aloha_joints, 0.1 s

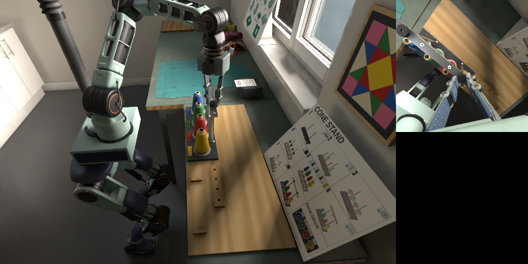R joints -68 44 -100 107 43 84 83, 436 2 249, 1 0 -100, 83 -55 1, 24. Torso joints 278. Base. Camera 352 -696 727, 2 74 -67, 100 -6 -3
[-1.186, 0.762, -1.742, 1.864, 0.752, 1.468, 1.450, 0.17, 0.278, 0.000, 0.000, 0.000]

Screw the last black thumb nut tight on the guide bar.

[-1.186, 0.761, -1.742, 1.864, 0.752, 1.468, 1.450, 0.27, 0.278, 0.000, 0.000, 0.000]
